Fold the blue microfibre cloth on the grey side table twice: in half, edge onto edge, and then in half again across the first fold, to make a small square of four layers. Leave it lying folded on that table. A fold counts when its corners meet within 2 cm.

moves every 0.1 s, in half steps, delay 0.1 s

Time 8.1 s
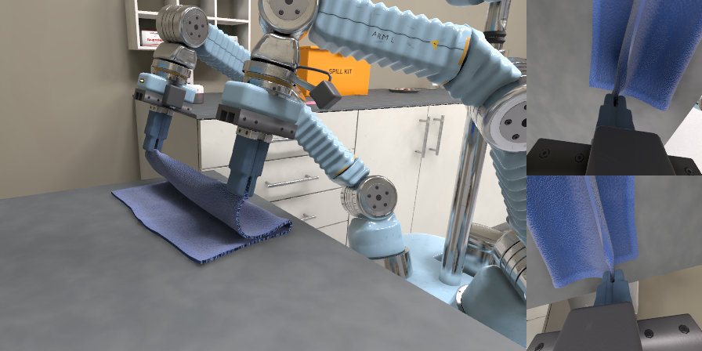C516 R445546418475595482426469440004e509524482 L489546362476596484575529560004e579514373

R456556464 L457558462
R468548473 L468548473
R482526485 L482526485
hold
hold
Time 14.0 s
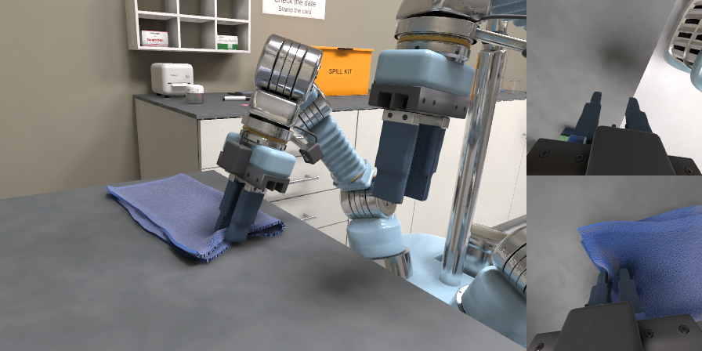C516 R488559367469594489437488576010e521523450 L534533337488599491577514562036e611506364

R499504502500500500495
R499504502500500500495
hold
hold
hold
R495474507499500497500
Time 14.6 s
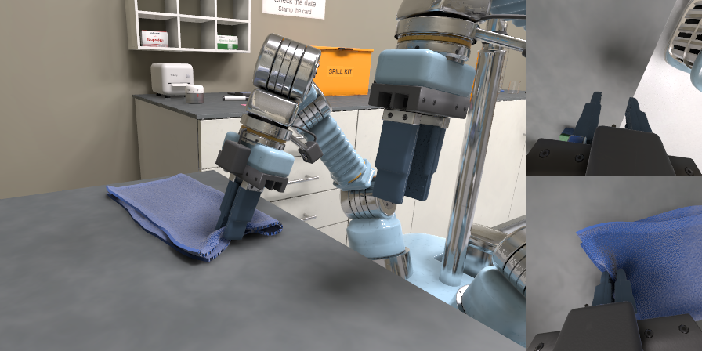C516 R488559367469594489437488576008e521523450 L534533337488599491577514562036e611506364

R490444515496500494500
R479420526488500491500
R473414537480500490500
R463418546473500486500
R457428552470500484500
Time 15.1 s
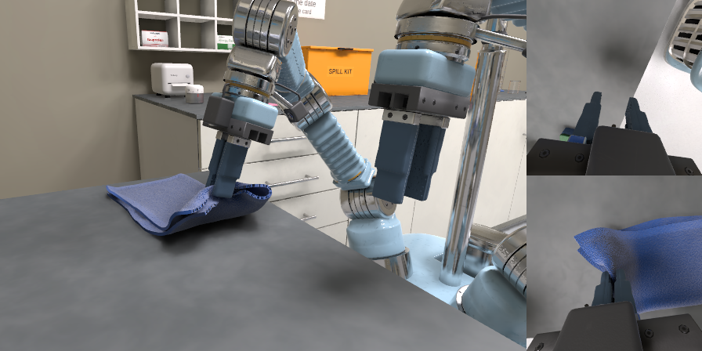C516 R483542374477594477436503577008e521520456 L534533337488599491577514562036e611506364

R452442559470500482500
R454454557472500483500
R471472536481500488500
R488488515
hold
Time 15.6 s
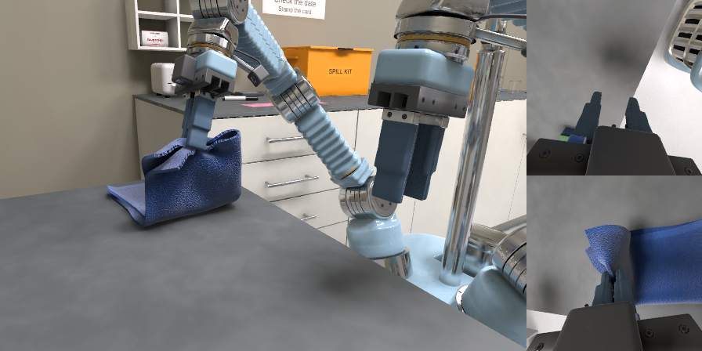C516 R474533384487590459438525574007e517519468 L534533337488599491577514562036e611506364

R502498501
hold
hold
hold
R503498499
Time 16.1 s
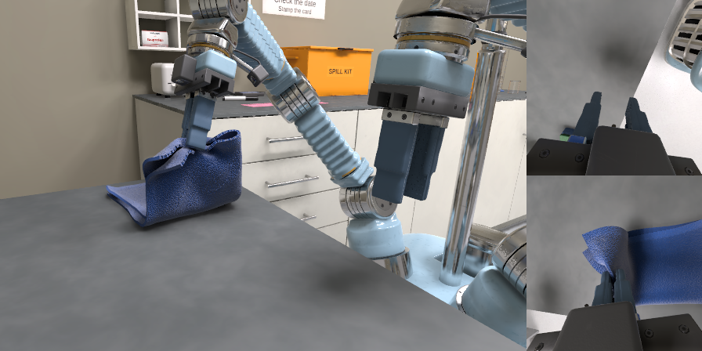C516 R474533384487590459438524574007e517519468 L533533337488599491577514562036e611506364

hold
hold
hold
hold
hold
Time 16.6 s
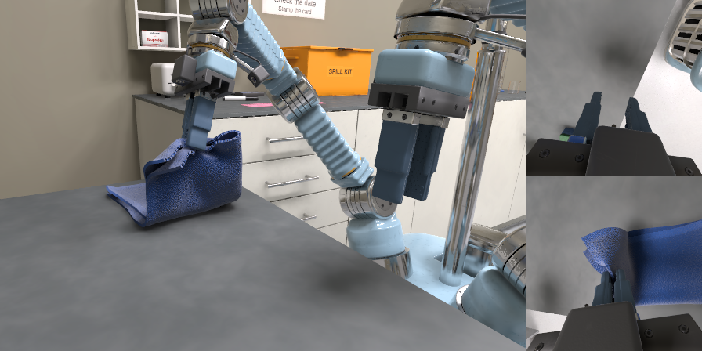C516 R474533384487590460438524574007e517519468 L534533337488599491577514562036e611506364

hold
hold
hold
R481494527491500490500
R458492553483500478500e469520542
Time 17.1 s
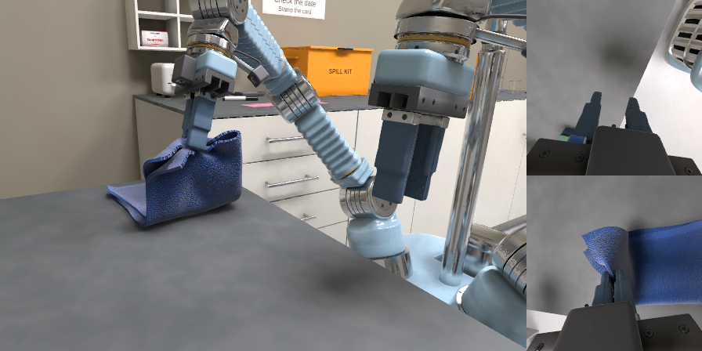C516 R473533385489590458438527574007e517519469 L534533337488599491577514562036e611506364

R444502568477498472500e458528554
R446516567477496470500e457534552
R447528565479496471500e456538547
R448538563481494471500
R451544560482494474500
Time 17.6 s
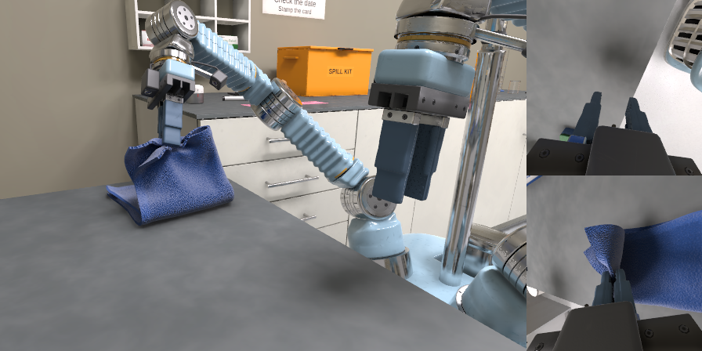C516 R459538402512580442446554565007e506527482 L534533337488599491577514562036e611506364

R454548557485496477500
R461546551487496482500
R466546545492498488500
R471542536494500493500
R479534526497500497511
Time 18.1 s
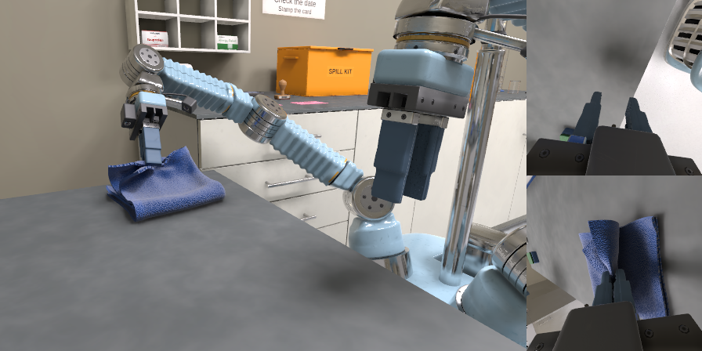C516 R449550415524572434453568557007e499537491 L533533337488599491577514562036e611506364

R490520515
R498506506
hold
hold
hold
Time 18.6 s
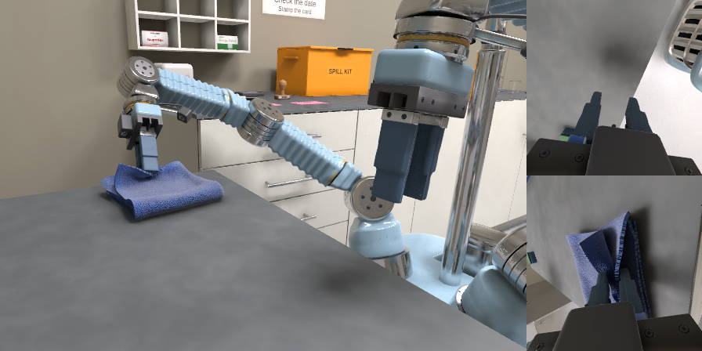C516 R447553416524571434454568557018e499538492 L533533337489599491577514562036e611506364

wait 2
R487488518499504504510
R470480538496508509520
R462468554497512518500
R464456559501514526512
R480442557510512530500
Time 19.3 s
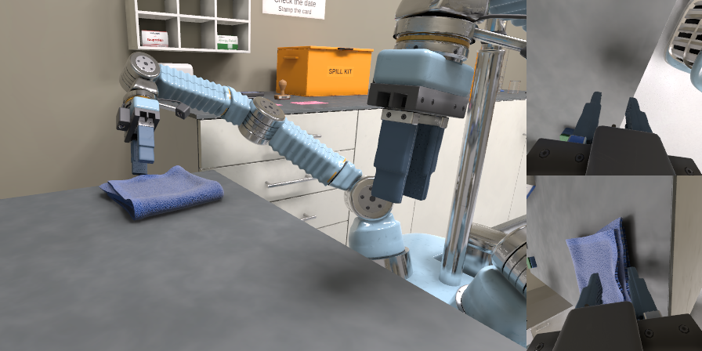C516 R441549425514572432451565559044e502535497 L533533337489599491577514562036e611506364

R500436549519508529508
R524434543526504527500e542452503
R543434544530500527506e549448506
R559438546534498522500
R564448544532496517500
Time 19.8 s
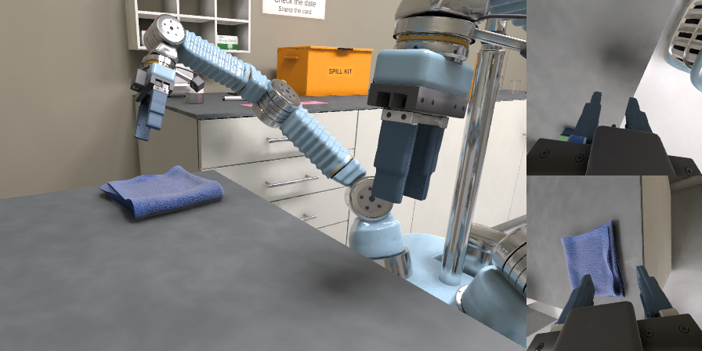C516 R445534437492584447441539571060e514522499 L533533337489599491577514562036e611506364

R545466528521498508500
R519486512
R504498501
hold
hold
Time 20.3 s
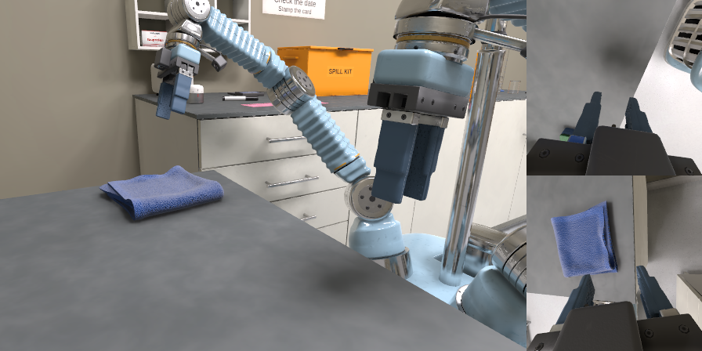C516 R452528442488590458439527574060e518518499 L533533337489599491577514562036e611506364

hold
hold
hold
hold
hold
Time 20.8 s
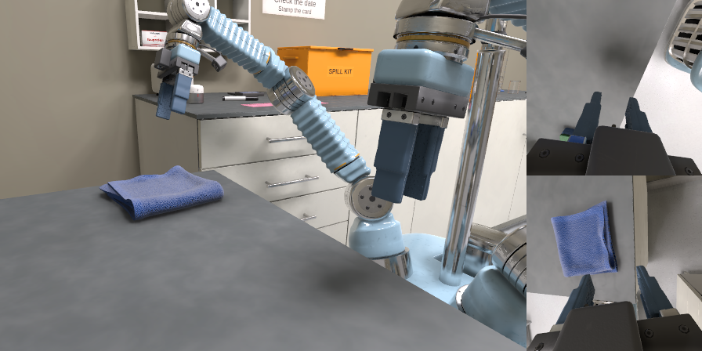C516 R452528442489590458439527574060e518518499 L533533337489599491577514562036e611506364

hold
hold
hold
hold
hold
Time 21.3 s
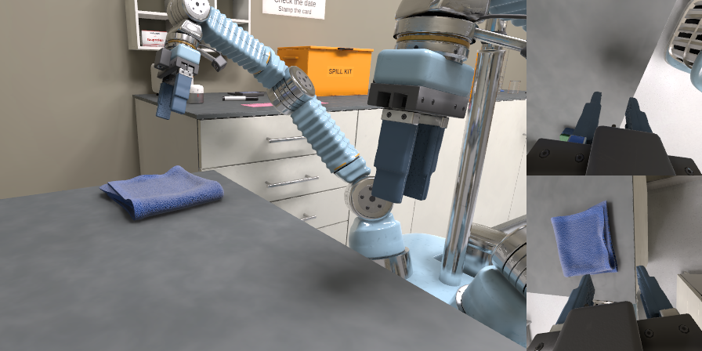C516 R452528442489590458439527574060e518518499 L533533337489599491577514562036e611506364

done
